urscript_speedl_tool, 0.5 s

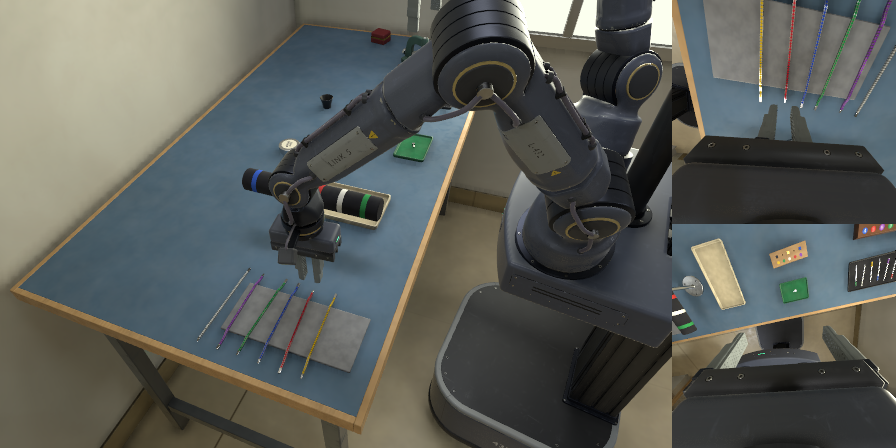R 161 352 938, 0 100 0, 50 0 87, 110. L -77 647 526, 0 100 0, -95 0 30, 19. Camera 709, -3 70 71, 100 5 0

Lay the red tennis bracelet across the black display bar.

speedl(in_tool([-0.001, 0.001, 0.000, 0.00, 0.00, 0.00]), a=5) # right
rq_move(0) # right
speedl(in_tool([-0.001, 0.000, 0.023, 0.00, 0.00, 0.00]), a=5) # left
rq_move(212) # left
